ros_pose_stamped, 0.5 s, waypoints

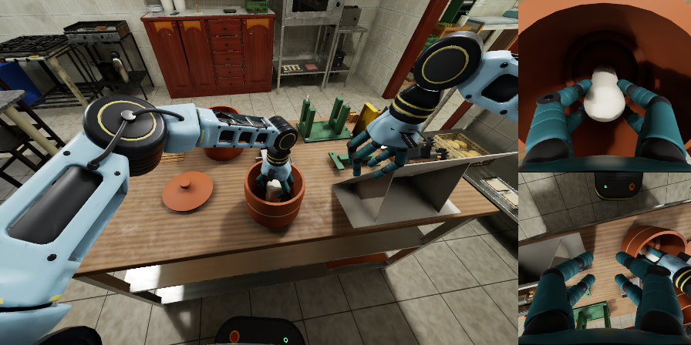R 442 -229 299, 0 11 -99, 1 99 11, 29, tips 19 -23 131, 19 23 131, -19 23 131, -19 -22 131. L 509 -29 114, 0 1 -100, -39 -92 -1, 31, tips 19 23 130, 19 -24 131, -19 -24 131, -19 24 130. Base. Camera 133 2 611, 67 3 -74, 5 -100 0
right_pose: {position: {x: 0.4420, y: -0.2288, z: 0.2987}, orientation: {x: 0.005, y: 0.999, z: 0.053, w: 0.000}}
right_gripper: {position: 0.0294}
right_thumb: {thumb_x: 0.0186, thumb_y: -0.0227, thumb_z: 0.1314}
right_index: {index_x: 0.0186, index_y: 0.0229, index_z: 0.1313}
right_middle: {middle_x: -0.0186, middle_y: 0.0232, middle_z: 0.1313}
right_ring: {ring_x: -0.0186, ring_y: -0.0225, ring_z: 0.1311}
left_pose: {position: {x: 0.5092, y: -0.0291, z: 0.1136}, orientation: {x: -0.980, y: 0.199, z: 0.002, w: 0.003}}
left_gripper: {position: 0.0314}
left_thumb: {thumb_x: 0.0191, thumb_y: 0.0234, thumb_z: 0.1302}
left_index: {index_x: 0.0186, index_y: -0.0242, index_z: 0.1308}
left_middle: {middle_x: -0.0186, middle_y: -0.0244, middle_z: 0.1305}
left_ring: {ring_x: -0.0186, ring_y: 0.0243, ring_z: 0.1304}
base: {forward: 0.0000, left: 0.0000, turn_left: 0.000}

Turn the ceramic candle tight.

right_pose: {position: {x: 0.4423, y: -0.2292, z: 0.2981}, orientation: {x: 0.005, y: 0.999, z: 0.053, w: 0.000}}
right_gripper: {position: 0.0300}
right_thumb: {thumb_x: 0.0186, thumb_y: -0.0229, thumb_z: 0.1315}
right_index: {index_x: 0.0186, index_y: 0.0226, index_z: 0.1315}
right_middle: {middle_x: -0.0186, middle_y: 0.0231, middle_z: 0.1315}
right_ring: {ring_x: -0.0186, ring_y: -0.0229, ring_z: 0.1312}
left_pose: {position: {x: 0.5093, y: -0.0285, z: 0.1141}, orientation: {x: -0.672, y: 0.740, z: 0.005, w: 0.000}}
left_gripper: {position: 0.0160}
left_thumb: {thumb_x: 0.0189, thumb_y: -0.0014, thumb_z: 0.1193}
left_index: {index_x: 0.0186, index_y: 0.0159, index_z: 0.1087}
left_middle: {middle_x: -0.0186, middle_y: 0.0146, middle_z: 0.1095}
left_ring: {ring_x: -0.0186, ring_y: -0.0147, ring_z: 0.1094}
base: {forward: -0.0002, left: 0.0000, turn_left: 0.000}
